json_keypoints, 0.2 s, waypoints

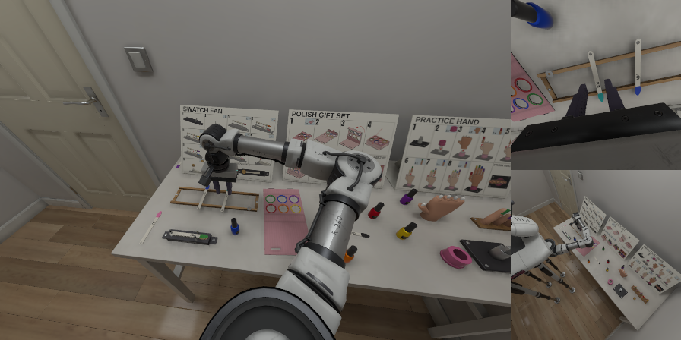R 647 192 65, 0 0 -100, -5 100 0, 32. Base. Camera 252 13 544, 73 11 -67, 15 -99 0
{"arm": {"points": [646.4, 191.7, 185.1, 648.0, 165.9, 65.1, 645.4, 217.8, 65.2]}, "base": [0.0, 0.0, 0.000]}

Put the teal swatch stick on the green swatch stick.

{"arm": {"points": [650.0, 192.2, 163.5, 650.1, 172.8, 43.5, 648.5, 211.7, 43.6]}, "base": [-0.2, -0.1, 0.000]}
